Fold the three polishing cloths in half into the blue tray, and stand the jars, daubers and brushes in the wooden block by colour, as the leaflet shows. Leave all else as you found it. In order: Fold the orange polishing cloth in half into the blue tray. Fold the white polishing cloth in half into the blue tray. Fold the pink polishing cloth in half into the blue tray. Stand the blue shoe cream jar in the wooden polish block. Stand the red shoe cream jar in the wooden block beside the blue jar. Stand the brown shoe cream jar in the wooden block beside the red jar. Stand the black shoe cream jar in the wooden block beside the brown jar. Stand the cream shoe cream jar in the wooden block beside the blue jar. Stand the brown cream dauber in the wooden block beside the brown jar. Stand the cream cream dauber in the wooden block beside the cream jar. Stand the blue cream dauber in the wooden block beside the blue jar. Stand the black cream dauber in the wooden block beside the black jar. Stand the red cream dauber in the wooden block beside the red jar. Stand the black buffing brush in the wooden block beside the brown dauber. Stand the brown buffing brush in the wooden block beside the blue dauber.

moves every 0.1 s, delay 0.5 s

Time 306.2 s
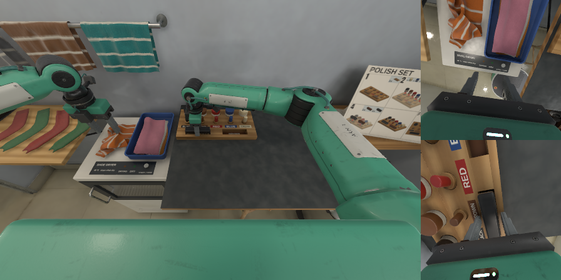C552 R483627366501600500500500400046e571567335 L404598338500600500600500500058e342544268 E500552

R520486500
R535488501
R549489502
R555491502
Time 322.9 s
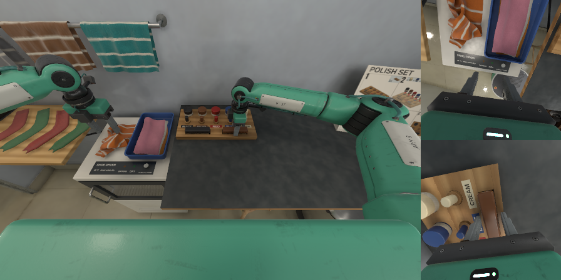C552 R528626365500600499500499400046e610566322 L404598338500600500600500500058e342544268 E500552

R512476492500500500508
R524473485
R535472479500500500508
R538476476
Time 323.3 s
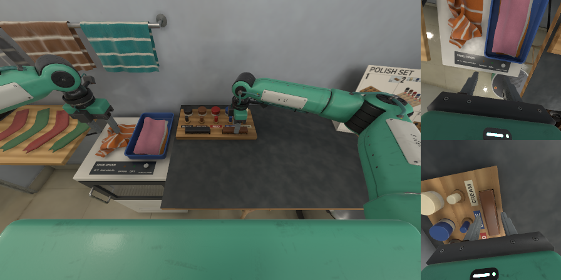C552 R528621365500600500500500400046e610564322 L404598338500600500600500500058e342544268 E500552

R537480477500500500508
R537483478
R538485477499500500507
R538486477e529493469
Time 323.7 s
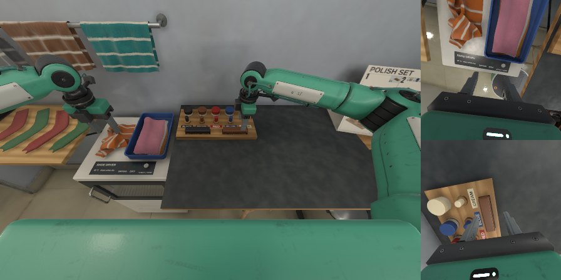C552 R535610361500600500500500400065e616560319 L404598338500600500600500500058e342544268 E500552

R538487478500500500506e528493466
R535489480e524494468
R531491481499500500504
R525491485
